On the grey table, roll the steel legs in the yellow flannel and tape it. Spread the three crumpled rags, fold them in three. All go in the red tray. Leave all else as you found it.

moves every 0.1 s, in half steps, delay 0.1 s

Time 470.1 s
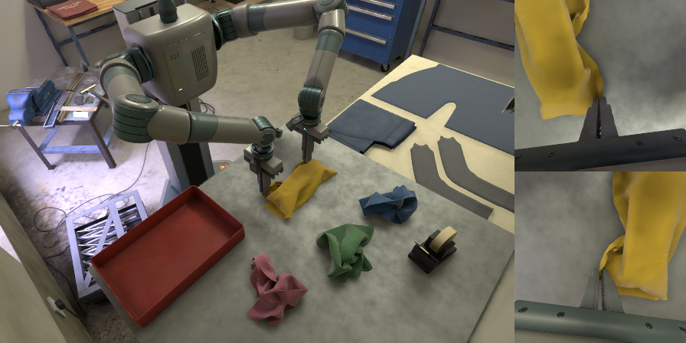C547 R492723430500600499571499429007e418620406 L532723468500600500429500571003e553616540

R472488519 L479488527
R472486519 L479488527
R476484517 L481484523
R479480514 L484482520
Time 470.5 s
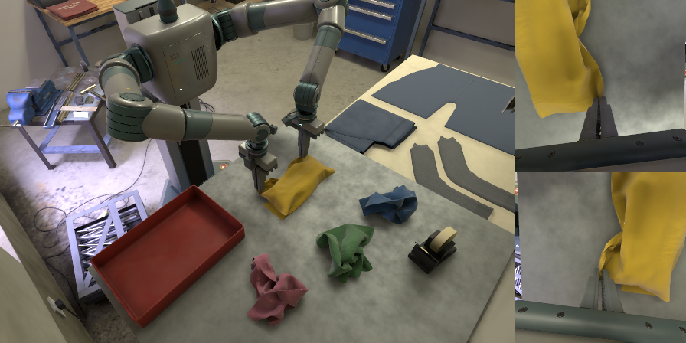C547 R487721433500600500570500429007e416618405 L529721472500600500429500571003e553614542

R484476510 L487476516
R488472506 L491472511
R490468502 L494468508
R493468502 L497468507
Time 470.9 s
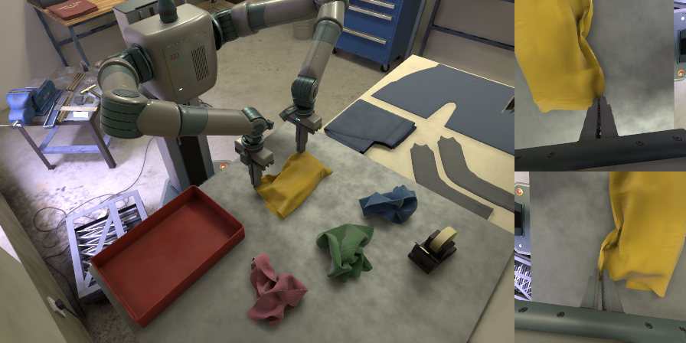C547 R485718434500600500570500429007e413616405 L527718474500600500429500571003e553611545

R497468497 L500468503
R501468496 L503468500e496486505
R505468494 L507468495e494486501
R509470492 L509468492e494488498
